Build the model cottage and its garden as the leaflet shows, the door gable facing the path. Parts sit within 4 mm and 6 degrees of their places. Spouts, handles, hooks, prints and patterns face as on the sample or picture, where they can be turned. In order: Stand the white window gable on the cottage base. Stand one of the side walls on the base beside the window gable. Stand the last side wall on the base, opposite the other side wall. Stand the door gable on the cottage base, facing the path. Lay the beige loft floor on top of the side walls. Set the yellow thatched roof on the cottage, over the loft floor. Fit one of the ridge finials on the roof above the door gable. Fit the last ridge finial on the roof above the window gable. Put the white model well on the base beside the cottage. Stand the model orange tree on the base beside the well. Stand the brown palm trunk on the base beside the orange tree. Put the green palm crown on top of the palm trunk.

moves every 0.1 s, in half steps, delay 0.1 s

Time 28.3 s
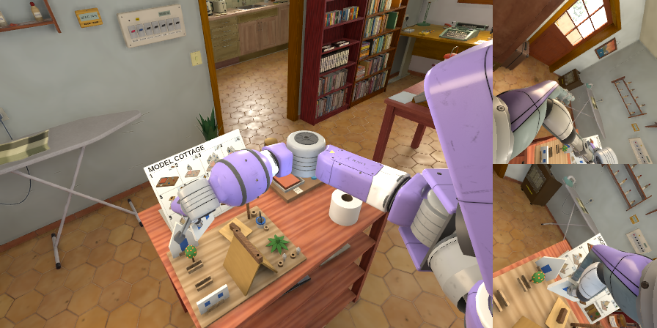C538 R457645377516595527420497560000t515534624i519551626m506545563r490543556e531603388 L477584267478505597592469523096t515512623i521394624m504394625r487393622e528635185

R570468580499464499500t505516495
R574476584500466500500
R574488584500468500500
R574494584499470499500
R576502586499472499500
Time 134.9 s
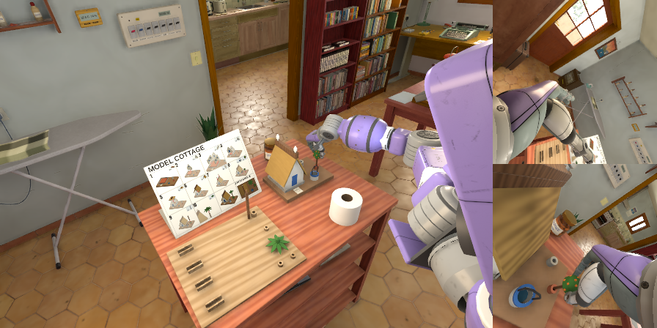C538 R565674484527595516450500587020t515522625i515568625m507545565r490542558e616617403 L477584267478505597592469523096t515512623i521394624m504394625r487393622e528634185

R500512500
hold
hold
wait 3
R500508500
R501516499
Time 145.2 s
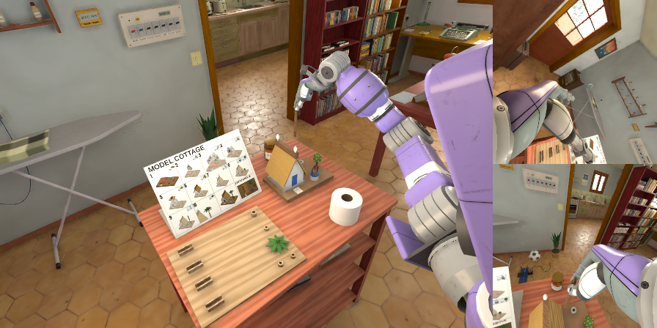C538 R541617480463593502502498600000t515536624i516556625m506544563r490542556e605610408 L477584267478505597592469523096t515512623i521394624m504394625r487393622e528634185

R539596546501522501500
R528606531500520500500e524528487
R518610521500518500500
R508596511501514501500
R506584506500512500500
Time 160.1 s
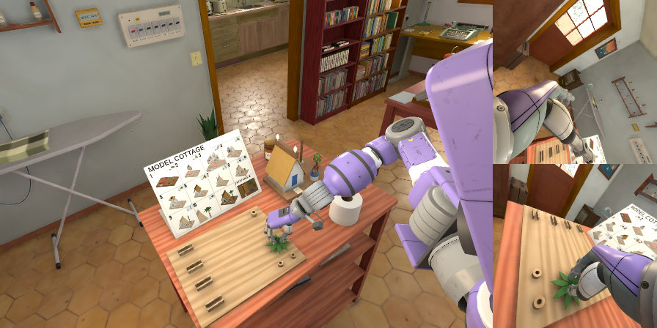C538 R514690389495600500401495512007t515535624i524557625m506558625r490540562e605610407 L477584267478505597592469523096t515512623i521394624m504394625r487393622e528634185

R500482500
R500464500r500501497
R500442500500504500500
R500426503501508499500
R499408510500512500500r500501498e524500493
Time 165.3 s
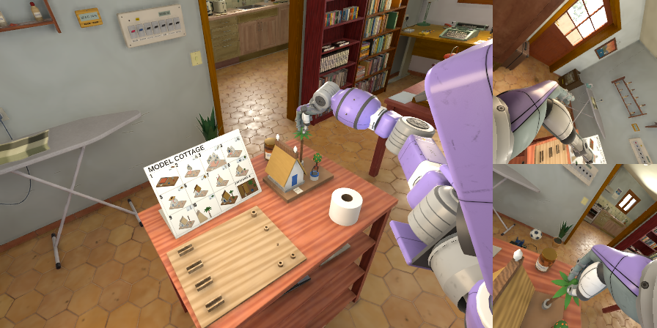C538 R549648490497600504468495594007t515535624i524557625m506557625r490543556e606609407 L477584267478505597592469523096t515512623i521394624m504394625r487393622e528634185

R500516500
R500512500
R500508500
hold
hold
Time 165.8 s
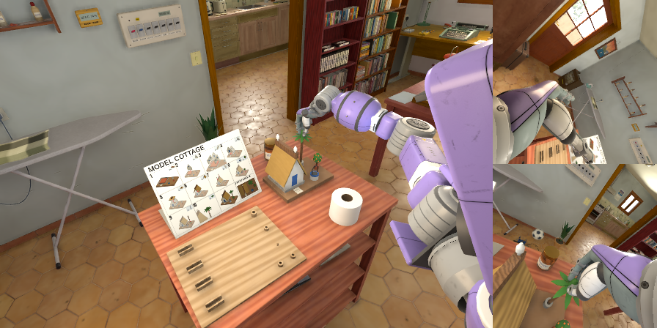C538 R549651490497600504466495594007t515535624i524557625m506557625r490543556e606610407 L477584267478505597592469523096t515512623i521394624m504394625r487393622e528634185

R500500500
hold
hold
R500506500
R499512501
R499516501
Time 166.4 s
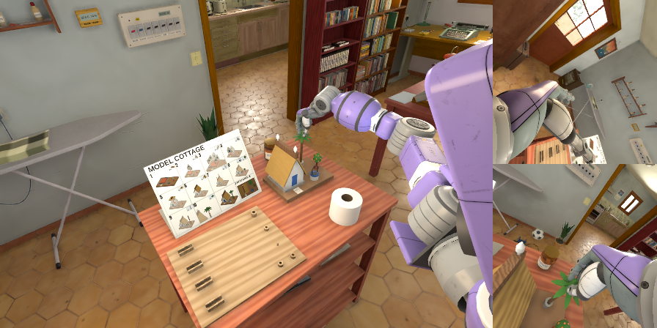C538 R549651490497600504466495594007t515535624i524557625m506557625r490543556e606610407 L477584267478505597592469523096t515512623i521394624m504394625r487393622e528634185

R499514501
R500510500
R503508500499500499500
hold
hold
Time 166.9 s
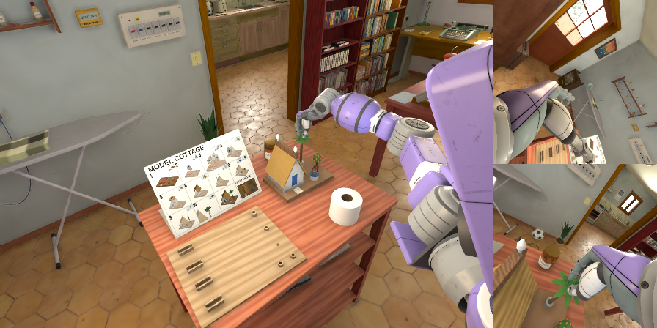C538 R549653490497600504466495594007t515535624i524557625m506557624r490543556e606610407 L477584267478505597592469523096t515512623i521394624m504394625r487393622e528634185

hold
R501504501t500505498i499498499m500498499
R501502501t500499500i500499500m500499500
R500500500i500501500m500501500
R500498500t500499500i500502500m500502500
R500486500t500498500i500503500m500503500
R500470497t500497500i500503500m500503500e499506499
R507452485t500492500i500509500m500509500r500499504e513508496
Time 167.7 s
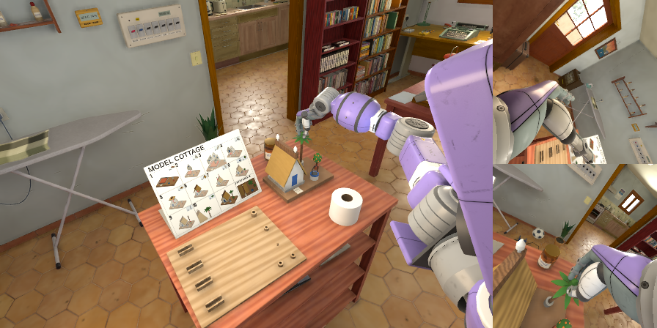C538 R549652490497600504466496594012t515533624i524559625m506559625r490543556e606609407 L477584267478505597592469523096t515512623i521394624m504394625r487393622e528634185

R520442469t500488500i500514500m500514500r500498506
R537448447t500484500i500517501m500517501r500497507
R549454430t500484500i500517501m500516501r500499505
R550470425i500511500r500500504
R542482437r500500502
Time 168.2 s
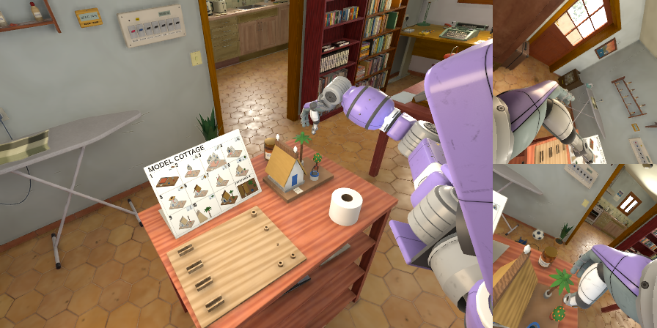C538 R556639480497600504466495594049t515515625i524579626m506579625r490540564e616612403 L477584267478505597592469523096t515512623i521394624m504394625r487393622e528634185

R529490455
R519494470
R510498485
hold
R500500500
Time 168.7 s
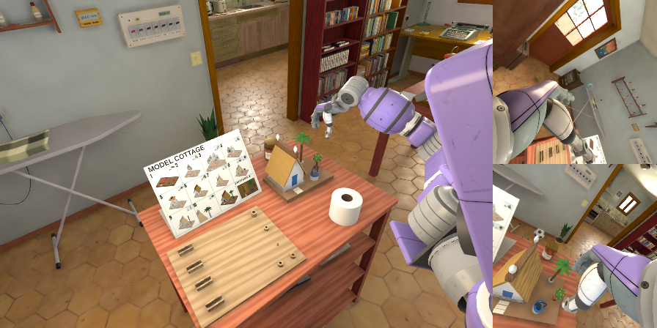C538 R562636470497600504466495594060t515510624i524584625m506584626r490540566e626614398 L477584267478505597592469523096t515512623i521394624m504394625r487393622e528634185

hold
hold
hold
hold
hold
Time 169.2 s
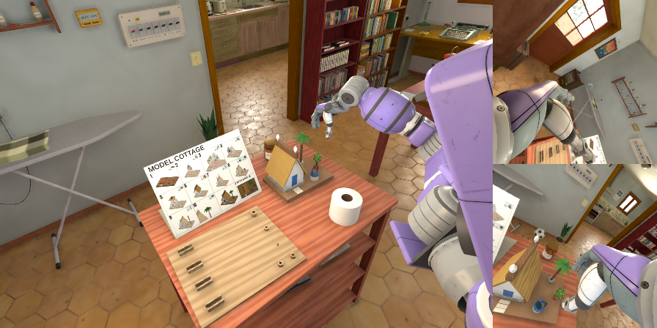C538 R563636469497600504466496594060t515510624i524584625m506584626r490540566e626614398 L477584267478505597592469523096t515512623i521394624m504394625r487393622e528634185

hold
hold
hold
hold
hold
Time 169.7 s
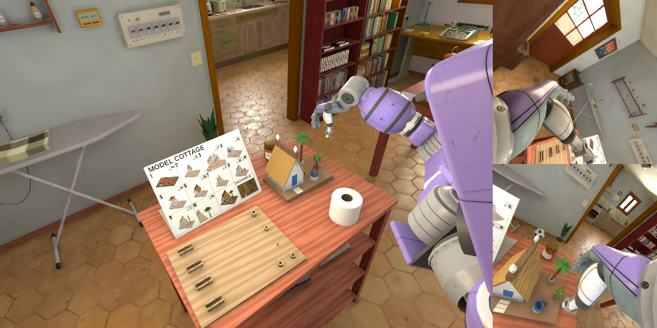C538 R563636469497600504466496594060t515510624i524584625m506584626r490540566e626614398 L477584267478505597592469523096t515512623i521394624m504394625r487393622e528634185

done
